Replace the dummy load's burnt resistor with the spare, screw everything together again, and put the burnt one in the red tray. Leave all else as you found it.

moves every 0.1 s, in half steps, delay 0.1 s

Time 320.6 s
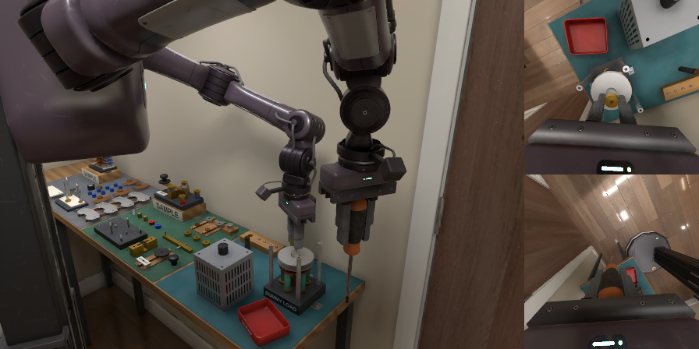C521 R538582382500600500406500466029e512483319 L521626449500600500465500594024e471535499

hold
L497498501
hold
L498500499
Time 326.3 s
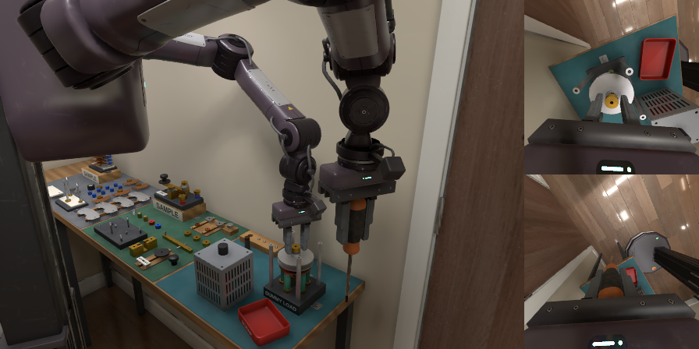C521 R538582382500600500406500466029e512483319 L521629449500600500417500445032e480518495

L497498501500396500500
L496500500500396500500
L496500503500398500500
L497498501501398498500
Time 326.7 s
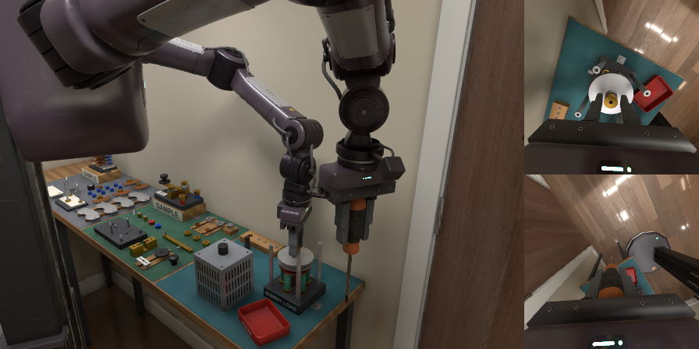C521 R538582382500600500406500466029e512483319 L521629449500600500482500402032e477525497

L497498501501398498500
L497498501498398499500
L497498501498398499500
L497500501500396500500
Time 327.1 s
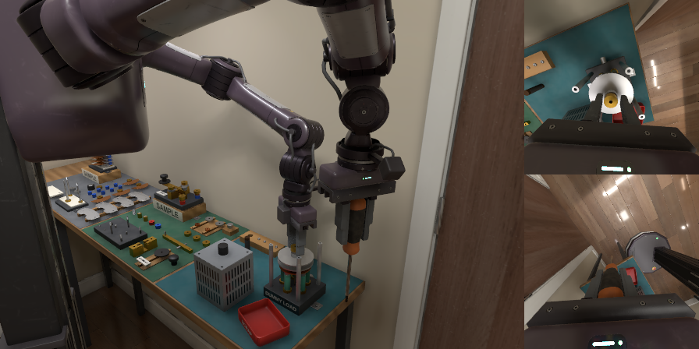C521 R538582382500600500406500466029e512483319 L521629449500600500557500418032e473531499

L497500501500396500500
L496498503500398500500
L496498503500398500500e494518494
L497500501500398500500
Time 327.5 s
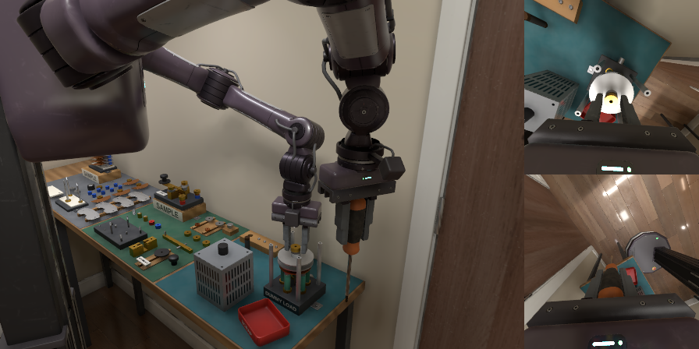C521 R538582382500600500406500466029e512483319 L521629449500600500599500483032e470537498

L497498501500398500500
L496498500500398500500e497512494
L497498501500396500500e501504494
L497498501500398500500e505498496
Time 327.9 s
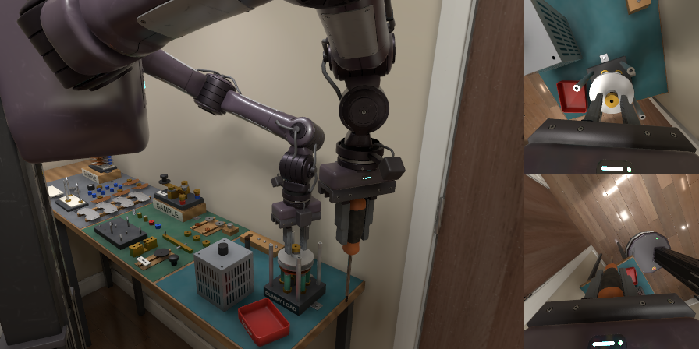C521 R538582382500600500406500466029e512483319 L521629449500600500581500559032e469540498

L497500501500398500500e505498496
L497500501500404500500e504496497
L496498503500440500500
hold
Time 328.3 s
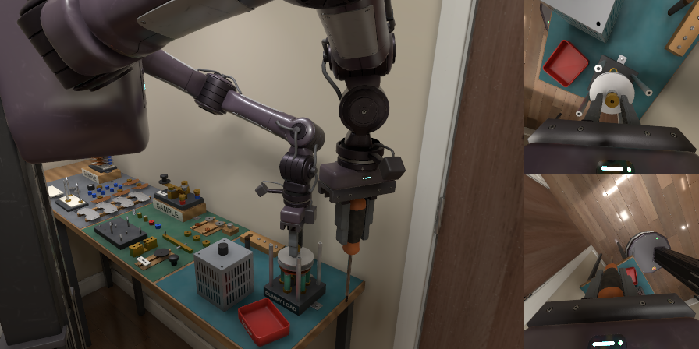C521 R538582382500600500406500466029e512483319 L521629449500600500529500596032e469539498

hold
L496500500500500500500
hold
L497498501500500500468
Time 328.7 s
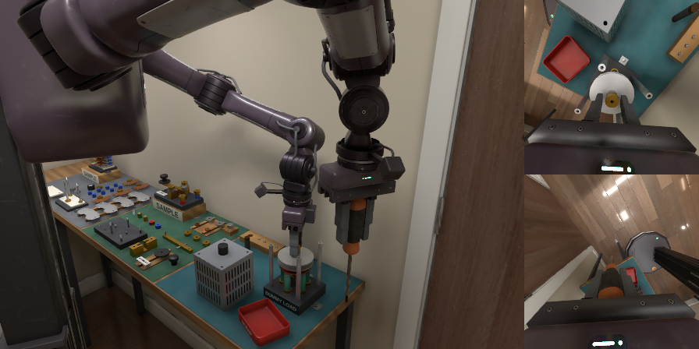C521 R538582382500600500406500466029e512483319 L521629449500600500528500596032e469540497

hold
hold
hold
hold
hold
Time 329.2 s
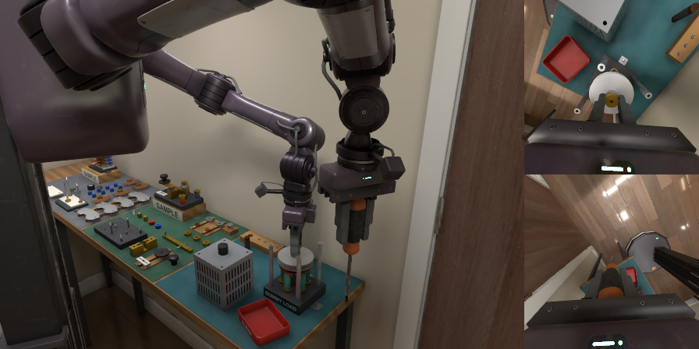C521 R538582382500600500406500466029e512483319 L521629449500600500528500596022e469540497

L496498500498508499500
L496498500498544499500
L496498500500584500500
L496498500500600500500
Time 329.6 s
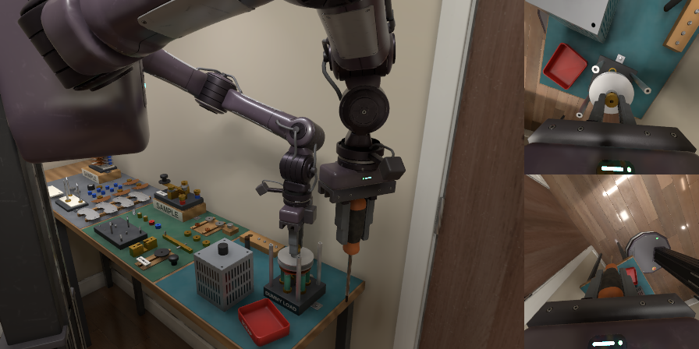C521 R538582382500600500406500466029e512483319 L521629449500600500558500581022e470538498

L497498501500602500500e519470499
L497498501500604500500
L497498501500604500500
L497498501500602500500
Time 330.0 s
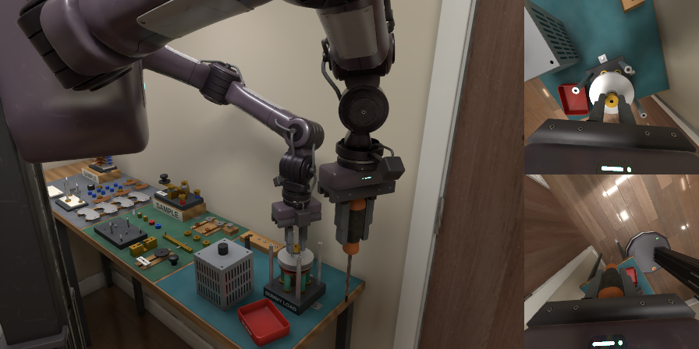C521 R538582382500600500406500466029e512483319 L521629449500600500599500516022e473532499

L497498501500602500500
L497498501500604500500
L497498501500604500500e519468490
L499498502500602500500
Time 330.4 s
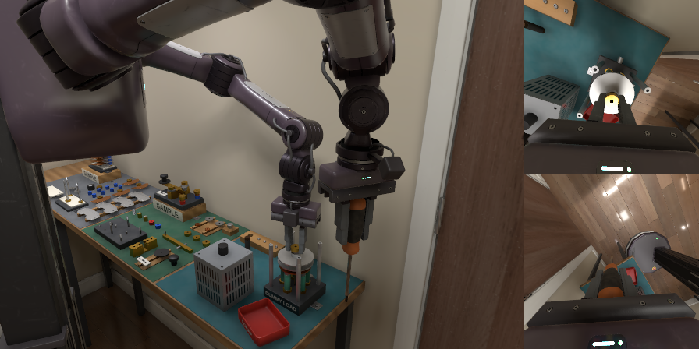C521 R538582382500600500406500466029e512483319 L521629449500600500580500440022e476525498

L500498500500602500500
L500498500500602500500
L500498500500602500500
L500498500500604500500e518466480
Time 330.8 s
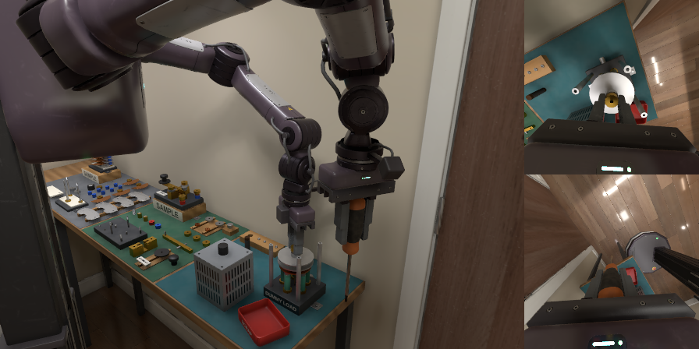C521 R538582382500600500406500466029e512483319 L521629449500600500514500401022e479519496

L500498500501604498500
L500498500501602498500
L500498500500602500500
L499498497500604500500
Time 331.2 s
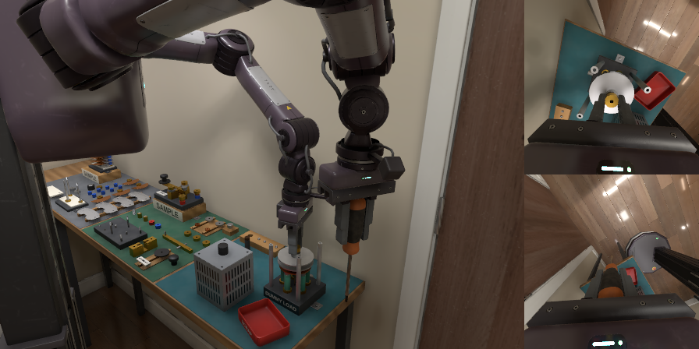C521 R538582382500600500406500466029e512483319 L521629449500600500439500420022e483512492

L499498497501604498500e509490484
L499498497500602500500e501500494
L499498497500602500500e499504497
L499498497498602499500e502506497
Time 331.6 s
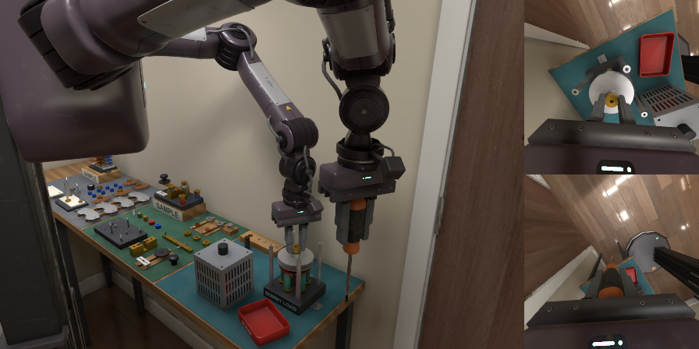C521 R538582382500600500406500466029e512483319 L521629449500600500401500488022e483510491

L499498497498604499500e505496491
L499498497500604500500
L497498496500596500510
L497498498500558500500
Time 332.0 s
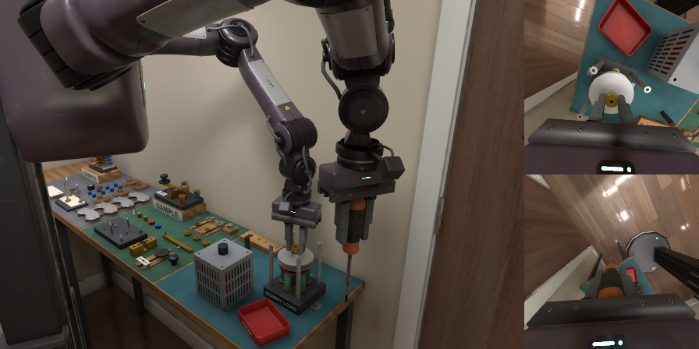C521 R538582382500600500406500466029e512483319 L521629449500600500421500561022e485506488

L497498498500520500500
hold
hold
hold
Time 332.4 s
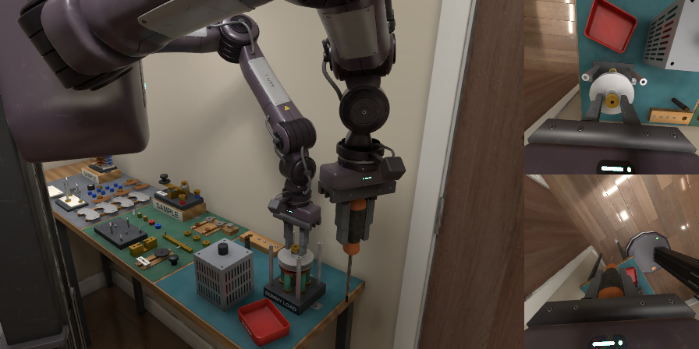C521 R538582382500600500406500466029e512483319 L521629449500600500426500568032e485505487

L497500501500492500500
L499500502498454499500
L498498503498416499500
L496498503500400500500
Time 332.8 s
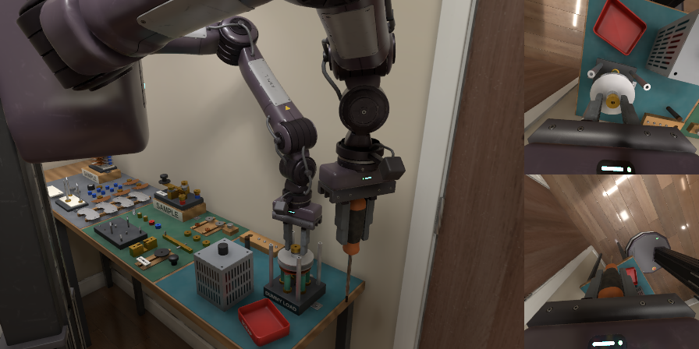C521 R538582382500600500406500466029e512483319 L521629449500600500408500539032e484508490

L496498503500398500500
L497500501500398500500
L497500501500396500500
L496500500500396500500
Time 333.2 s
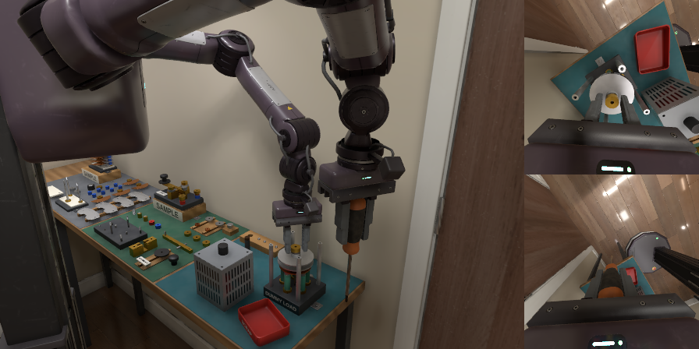C521 R538582382500600500406500466029e512483319 L521629449500600500408500462032e481516494

L497498501500398500500
L496498503500398500500
L495498502500398500500
L497500501500398500500
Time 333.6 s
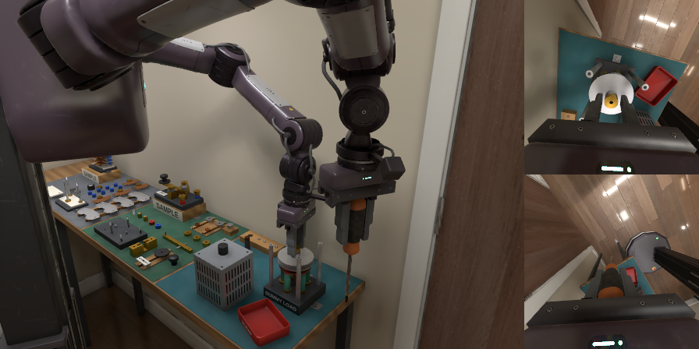C521 R538582382500600500406500466029e512483319 L521629449500600500462500407032e478523497

L497500501501398498500
L497498501501396498500
L497498501500398500500
L497500501500398500500
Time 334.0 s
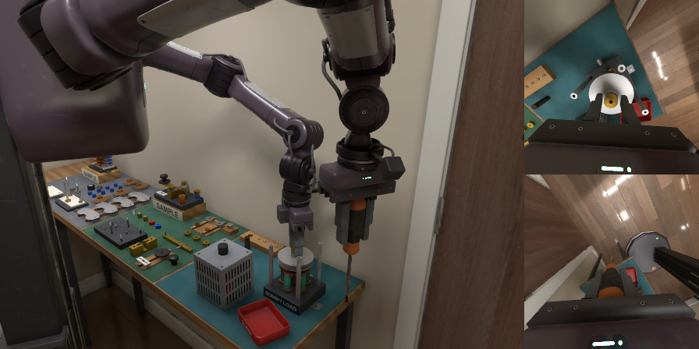C521 R538582382500600500406500466029e512483319 L521629449500600500540500408032e474530498

L497500501500398500500
L497498501500396500500
L496498500500396500500
L496498500500398500500
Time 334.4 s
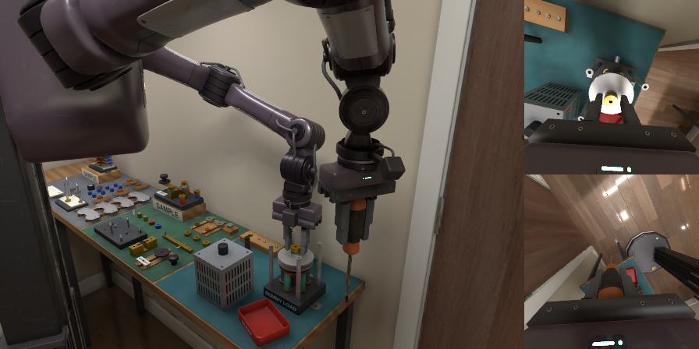C521 R538582382500600500406500466029e512483319 L521629449500600500594500465032e471536498

L496498503501398498500
L496500503501398498500e491516495
L497500501498398499500
L499498502498398499500e500504496
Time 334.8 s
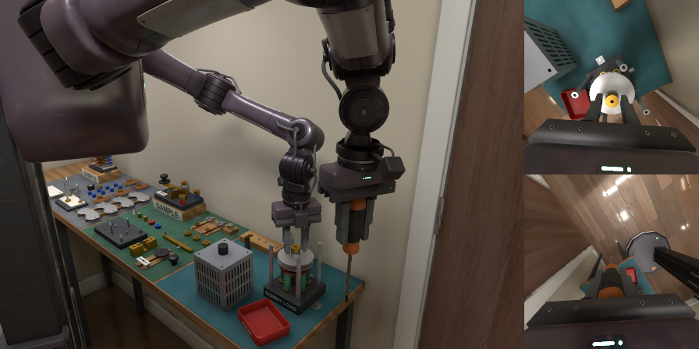C521 R538582382500600500406500466029e512483319 L521629449500600500591500541032e468540497

L496498503500396500500e506494497
L497498501500396500500e505498496
L496498500500404500500
L497498501500442500500e503502495
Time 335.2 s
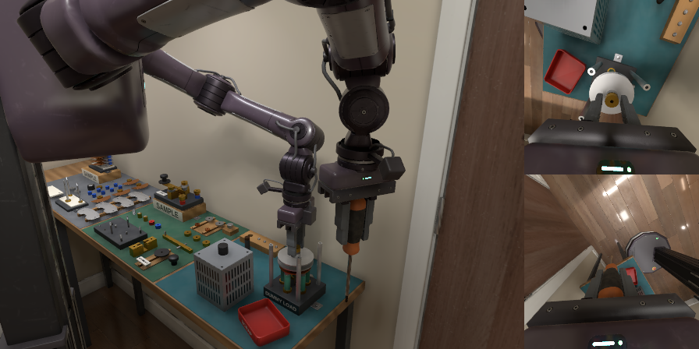C521 R538582382500600500406500466029e512483319 L521629449500600500536500593032e468541497

hold
hold
L497498501500500500500
hold
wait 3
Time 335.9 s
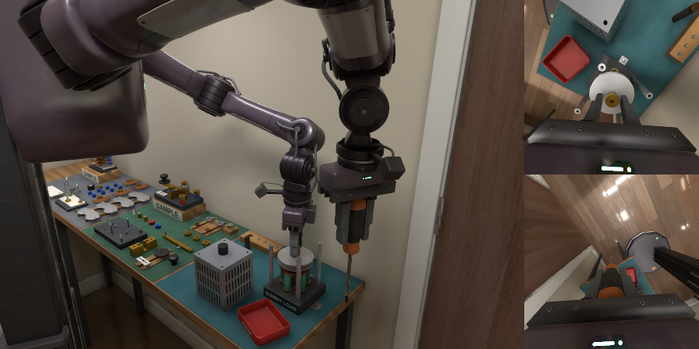C521 R538582382500600500406500466029e512483319 L521629449500600500528500596032e469540497

L496498503
hold
hold
hold
L495500502500500500468
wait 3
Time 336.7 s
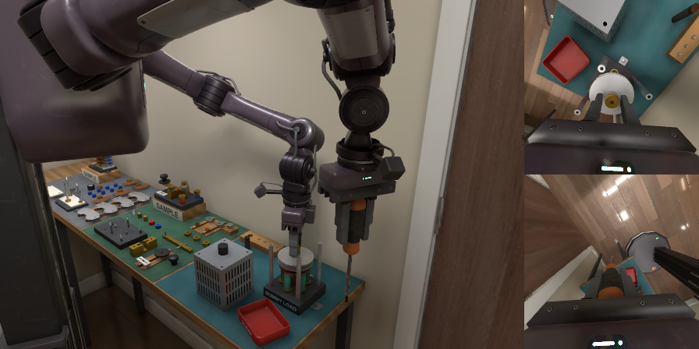C521 R538582382500600500406500466029e512483319 L521629449500600500528500596032e468540497

hold
hold
L497498501498524499500
L497498501498566499500
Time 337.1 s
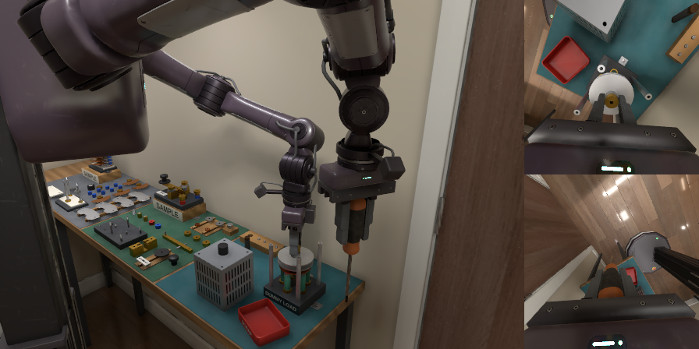C521 R538582382500600500406500466029e512483319 L521629449500600500535500594024e469540498

L497498501500594500500
L497498501500602500500
L498498499500602500500
L498498499500602500500e518472496
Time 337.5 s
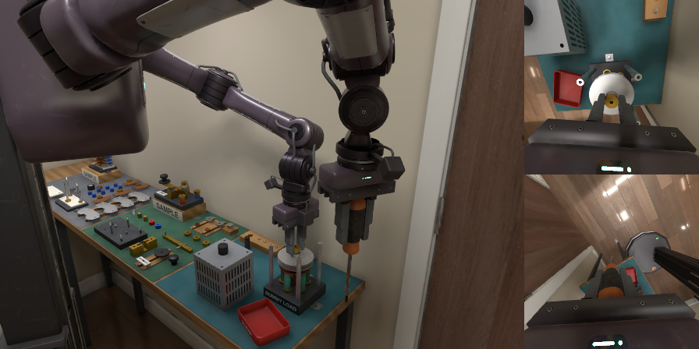C521 R538582382500600500406500466029e512483319 L521629449500600500590500544024e471536499

L498498499500602500500
L497498501500604500500
L497498501500604500500
L496498500500602500500e517470494
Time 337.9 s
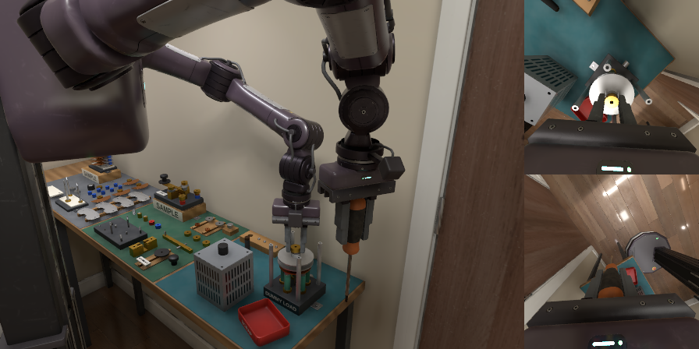C521 R538582382500600500406500466029e512483319 L521629449500600500594500467024e474530499

L496498500500602500500
L496498500500604500500
L496498500500604500500
L496498500500602500500
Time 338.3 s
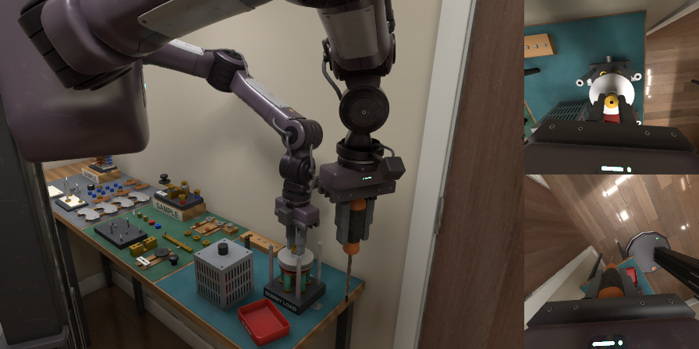C521 R538582382500600500406500466029e512483319 L521629449500600500542500409024e478523497

L496498500500602500500e518466485
L496498500500604500500
L496498500500604500500
L496498500500602500500
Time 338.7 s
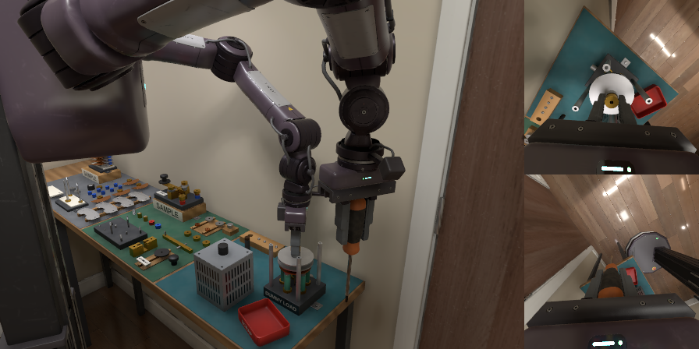C521 R538582382500600500406500466029e512483319 L521629449500600500465500406024e481516494

L496498500500602500500
L497498501500602500500
L496498503500604500500e509482484
L496498503500604500500e505498491
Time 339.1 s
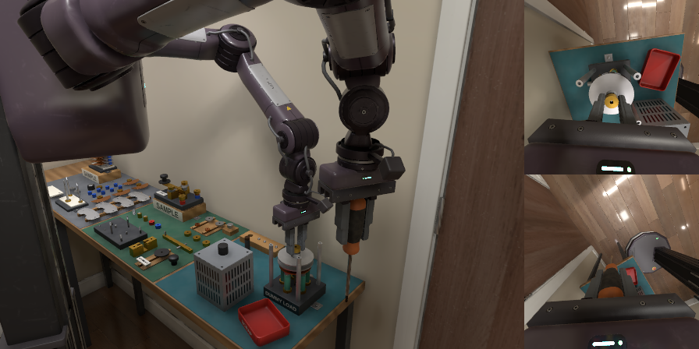C521 R538582382500600500406500466029e512483319 L521629449500600500409500460024e483510491

L496498503500602500500e497504501
L496498503500602500500
L497498501500602500500
L497498501500602500500
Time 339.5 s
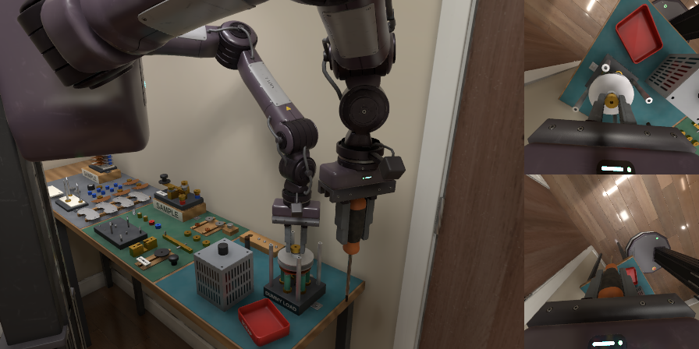C521 R538582382500600500406500466029e512482319 L521629449500600500407500537024e484507489

L497498501500580500510e508486482
L497498501500538500508
hold
hold
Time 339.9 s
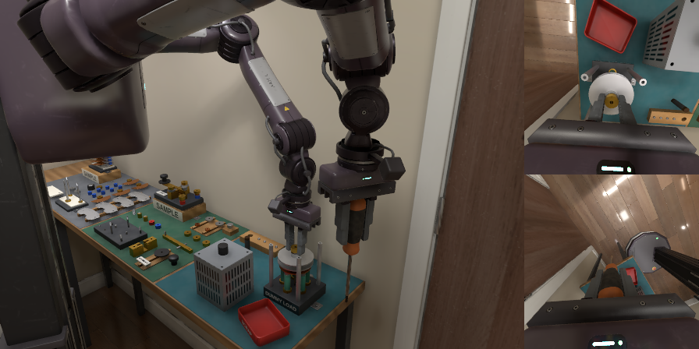C521 R538582382500600500406500466029e512483319 L521629449500600500426500568024e485505487

hold
hold
L496498503500476500500
L496498503500434500500
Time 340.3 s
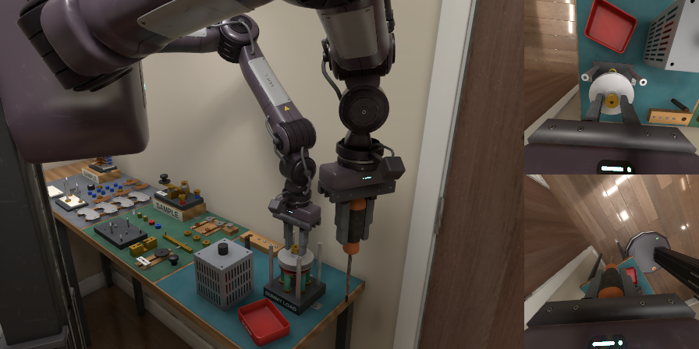C521 R538582382500600500406500466029e512483319 L521629449500600500421500562032e485505488

L499498502501406498500
L497500501501398498500
L496500503498396499500
L496498503498396499500
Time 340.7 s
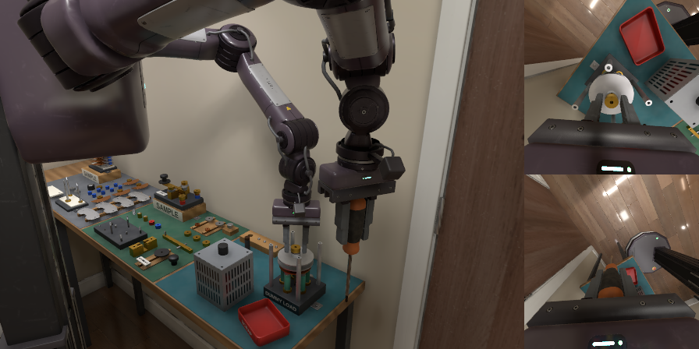C521 R538582382500600500406500466029e512483319 L521629449500600500400500490032e482512493

L497498501500398500500
L497500501500398500500
L497500501500398500500
L497498501500398500500
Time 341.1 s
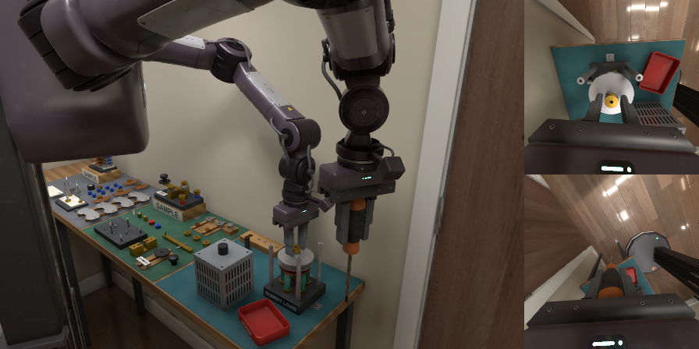C521 R538582382500600500406500466029e512483319 L521629449500600500437500422032e479520496

L497498501500398500500
L496500503500398500500
L497500501500398500500
L497498501500398500500
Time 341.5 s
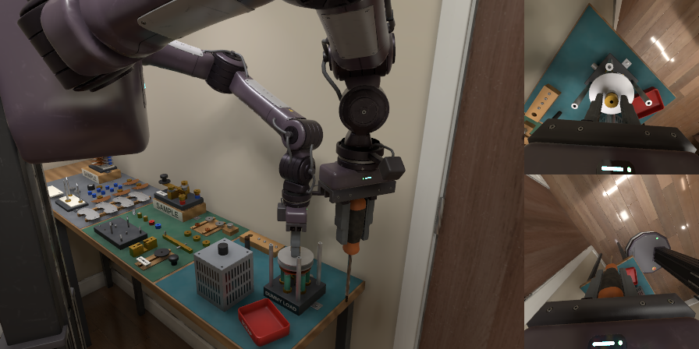C521 R538582382500600500406500466029e512483319 L521629449500600500511500401032e476527498

L497498501500396500500
L497498501500396500500e491522495
L497498501500398500500
L497500501500398500500
